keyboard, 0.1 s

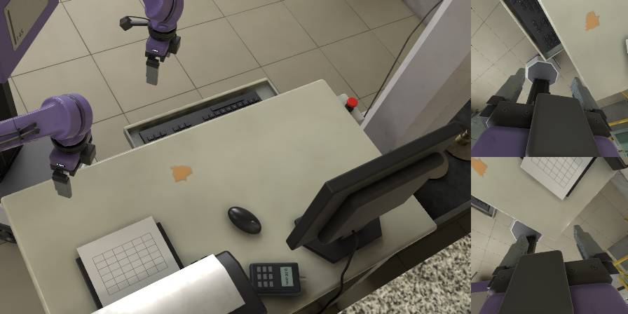R -163 1035 574, 0 100 0, -25 0 -97, 94. L -7 1069 933, 0 100 0, -25 0 -97, 94. Camera 1325, 16 84 53, 98 -18 0

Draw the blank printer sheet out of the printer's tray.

R> x4
